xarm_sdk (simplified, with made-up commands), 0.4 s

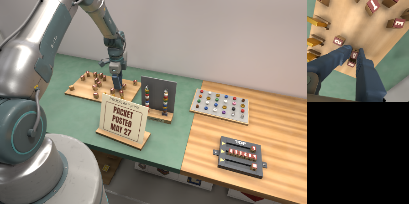R 652 -117 29, 0 0 -100, 100 -7 0, 18. Base. Camera -249 -298 686, 76 0 -65, 2 -100 2
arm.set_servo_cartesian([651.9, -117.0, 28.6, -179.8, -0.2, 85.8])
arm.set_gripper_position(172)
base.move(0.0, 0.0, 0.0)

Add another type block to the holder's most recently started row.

arm.set_servo_cartesian([652.1, -117.3, 32.9, -179.9, -0.1, 85.8])
arm.set_gripper_position(104)
base.move(0.1, -0.2, 0.0)
